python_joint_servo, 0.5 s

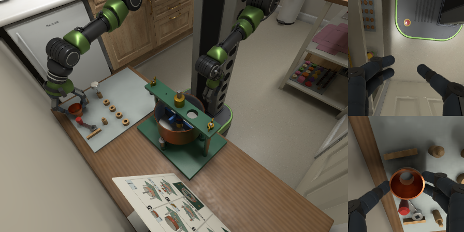R joints -16 30 57 -17 -50 -152, 692 -68 855, 1 0 -100, -100 8 -1, 48, tips 0 -32 145, 12 33 147, -12 32 147. L joints 0 -32 103 0 -110 0, 153 220 726, 0 0 -100, -100 1 0, 36, tips 0 27 146, 12 -26 147, -12 -26 147. Torso joints 695. Base. Camera 711 583 1429, -39 -46 -80, -73 68 -4
right.servo_j([-0.285, 0.525, 1.000, -0.303, -0.876, -2.656])
right.gripper.move(0.048)
right.move_thumb(0.000, -0.032, 0.145)
right.move_index(0.012, 0.033, 0.147)
right.move_middle(-0.012, 0.032, 0.147)
left.servo_j([-0.005, -0.562, 1.793, 0.001, -1.927, -0.002])
left.gripper.move(0.036)
left.move_thumb(0.000, 0.027, 0.146)
left.move_index(0.012, -0.026, 0.147)
left.move_middle(-0.012, -0.026, 0.147)
torso.move(0.695)
base.move(0.000, 0.000, 0.000)

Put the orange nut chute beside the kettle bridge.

right.servo_j([-0.367, 0.528, 1.168, -0.330, -1.067, -2.616])
right.gripper.move(0.032)
right.move_thumb(0.000, -0.019, 0.142)
right.move_index(0.012, 0.021, 0.144)
right.move_middle(-0.012, 0.022, 0.144)
left.servo_j([-0.003, -0.562, 1.792, 0.000, -1.926, -0.003])
left.move_thumb(0.000, 0.027, 0.145)
